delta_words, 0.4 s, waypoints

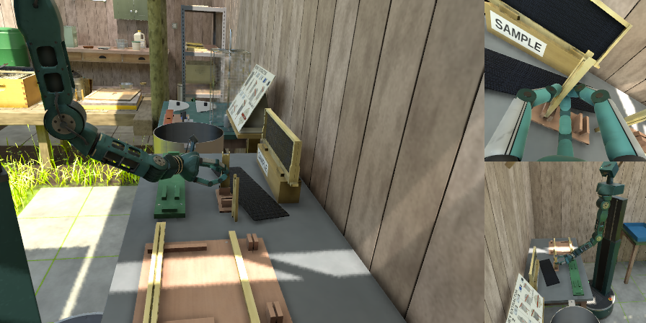R -36 474 1033, 94 26 22, 22 2 -97, 7, tips 0 -15 153, 9 5 151, -9 5 151. Base. Camera 554, 2 38 92, 100 -5 0

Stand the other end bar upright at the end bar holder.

R down 8 tipaway 0 close 7t500514493i495490495m505490495 B500500500
